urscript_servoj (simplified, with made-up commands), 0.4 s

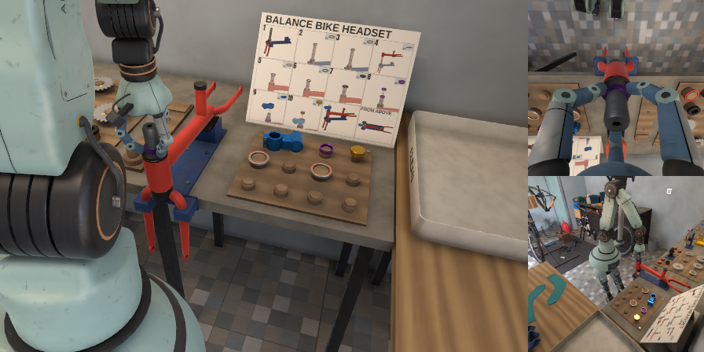R joints -23 5 138 -6 30 -40, 274 123 151, 1 0 -100, 37 93 1, 33, tips 0 -24 146, 22 12 146, -21 12 146. Torso joints 284. Base. Camera -195 -296 598, 70 28 -66, 40 -92 4
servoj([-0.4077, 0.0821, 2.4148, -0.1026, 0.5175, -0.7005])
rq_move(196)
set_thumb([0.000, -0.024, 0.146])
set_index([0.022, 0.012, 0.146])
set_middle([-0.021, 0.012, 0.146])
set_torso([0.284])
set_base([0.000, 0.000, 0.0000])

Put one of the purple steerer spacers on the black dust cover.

servoj([-0.4104, 0.0891, 2.4147, -0.1105, 0.5145, -0.6910])
rq_move(170)
set_thumb([0.000, -0.032, 0.147])
set_index([0.027, 0.015, 0.147])
set_middle([-0.027, 0.016, 0.147])
